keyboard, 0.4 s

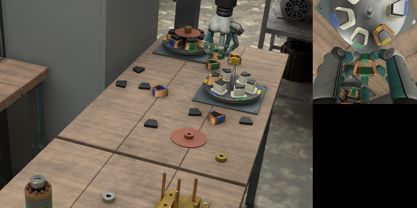R 285 716 1780, 0 100 2, -93 -1 37, 49, tips 0 -30 145, 29 -9 145, 21 27 146, -20 27 147, -32 -11 145. Base. Camera 1707, 3 47 88, 100 -6 0

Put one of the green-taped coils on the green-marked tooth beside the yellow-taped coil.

> d30 f17 s28 e16 x15
